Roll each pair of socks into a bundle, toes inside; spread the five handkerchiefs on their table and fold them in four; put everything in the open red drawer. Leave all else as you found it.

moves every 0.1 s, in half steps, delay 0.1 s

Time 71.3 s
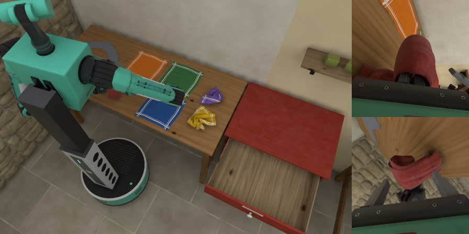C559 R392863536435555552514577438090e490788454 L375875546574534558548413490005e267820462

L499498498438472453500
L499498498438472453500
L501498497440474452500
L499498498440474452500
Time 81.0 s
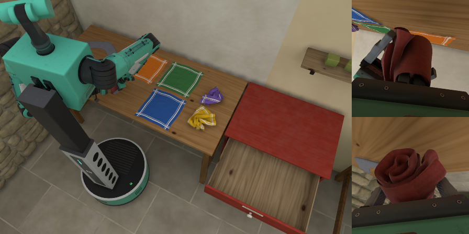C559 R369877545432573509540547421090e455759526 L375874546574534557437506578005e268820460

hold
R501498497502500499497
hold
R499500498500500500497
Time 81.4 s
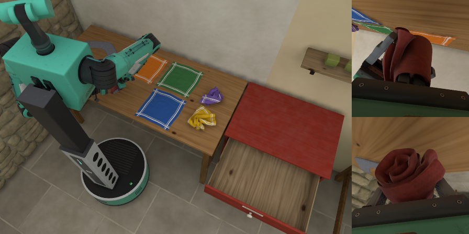C559 R369877545432573509540547421084e455759526 L375874546574534557437506578005e268820460

R499500498
R499498498500500500497
hold
R499498498500500500497
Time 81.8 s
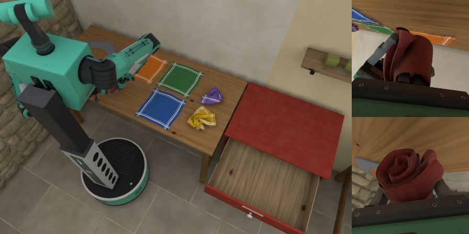C559 R369877545432573509540547421078e455759526 L375874546574534557437506578005e268820460

hold
R501498497500500500497
hold
R498500496500500500497
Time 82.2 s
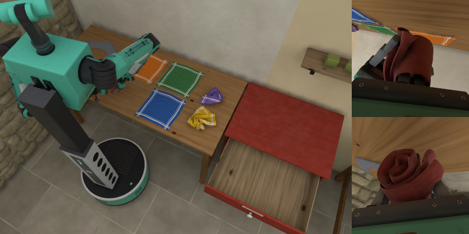C559 R369877545432573509540547421072e455759526 L375874546574534557437506578005e268820460

hold
R500498496500500500497
R501498497
hold
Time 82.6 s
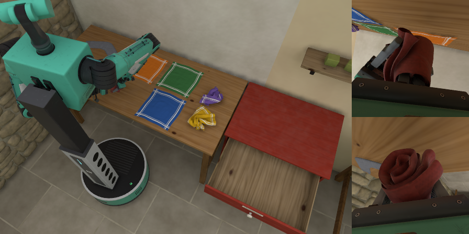C559 R369877545432572509540547421067e455759526 L375875546574534557437506578005e268820460

hold
R500500496500500500497
R500500496500500500509
R502500495502500499497
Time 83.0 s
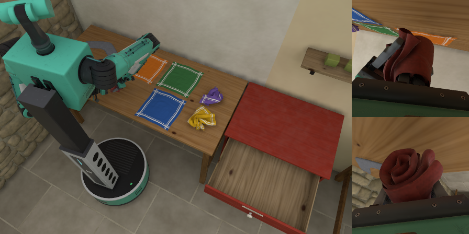C559 R369877545432572509539547421065e455759526 L375875546575534557438506578005e268820460

hold
hold
hold
hold
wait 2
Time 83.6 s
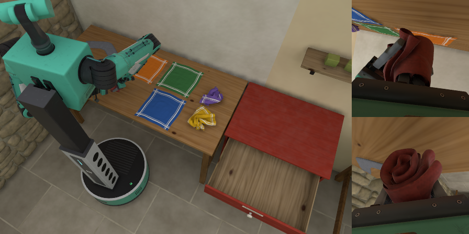C559 R369877545432572510539547421063e455760526 L375875546575534557438506578005e268820460

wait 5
L499498503480490483500e482502527
L498498501459482467500
L495498503451478462500
L496498502451478462500
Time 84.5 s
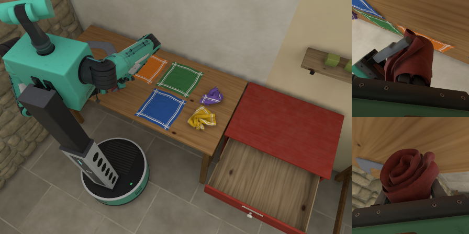C559 R369877545432573509539547421063e455760526 L375874546575534557434530569005e266820462

L498500501451478462500
R502498495500498500497 L496500502449478461500
R500498496500498500496 L496500502449478461500
R501498497500500500500 L496500502451478462500
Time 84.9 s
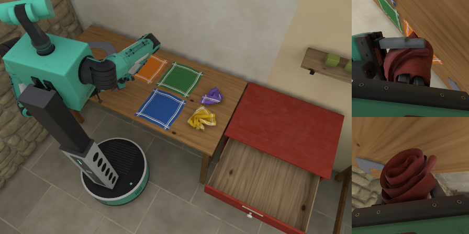C559 R369877545432573509540547421059e455759526 L375874546575534557439569539005e267820462

R503498496500500500497 L496500500451476462500
L497500499450476463500
L496500502449478461500
L495500503450478460500
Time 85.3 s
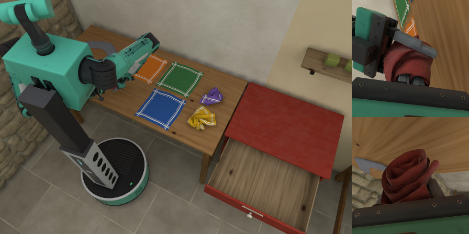C559 R369877545432573509540547421057e454759527 L376874546575534557458591501005e267820461

L494500505449476461500
L494500505449476461500
R505500493 L494500505450476463500
R506500490501500502496 L492502506449476461500
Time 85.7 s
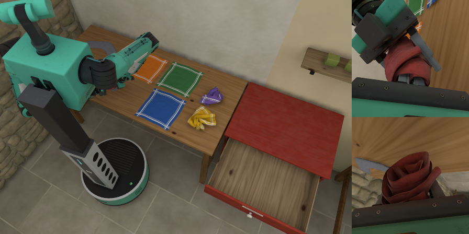C559 R368877545432573508540546421058e453758527 L376874545575533557488592462005e267820461

R506498490501500502509 L492500506449476461500
R507498492503500501497 L491502509449476461500
L491502509449476461500
L491502509452478464500
